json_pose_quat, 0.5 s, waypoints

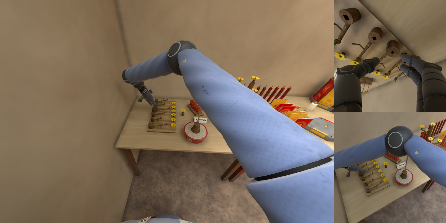R 934 165 100, 25 -32 -91, 77 64 -1, 55, tips 0 -40 177, 15 38 178, -15 38 178. Base. Head 3 41. Camera 142 5 720, 75 4 -66, 5 -100 0
{"arm": {"position": [0.934, 0.165, 0.100], "rotation": [0.187, 0.413, 0.886, -0.094], "gripper": 0.055, "thumb": [0.000, -0.040, 0.177], "index": [0.015, 0.038, 0.178], "middle": [-0.015, 0.038, 0.178]}, "base": [0.000, 0.000, 0.000], "head": [0.053, 0.717]}

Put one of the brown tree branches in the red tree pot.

{"arm": {"position": [0.938, 0.167, 0.047], "rotation": [0.188, 0.416, 0.886, -0.084], "index": [0.015, 0.037, 0.178], "middle": [-0.015, 0.037, 0.178]}}
